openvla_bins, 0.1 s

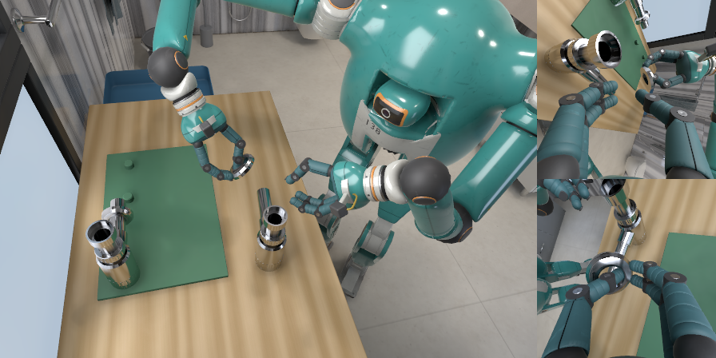R -77 -19 746, 46 79 41, -83 55 -13, 6, tips 0 -11 144, 12 12 146, -12 12 146. L 55 19 686, -79 7 61, -35 -86 -36, 24, tips 0 21 146, 12 -20 147, -12 -20 147. Base. Camera 1508, 7 -63 -77

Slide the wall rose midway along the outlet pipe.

139 131 119 111 112 115 0 128 128 128 128 128 128 128 128 128 127 123 126 146 138 115 49 128 128 128 128 128 128 128 128 128 128 128 128
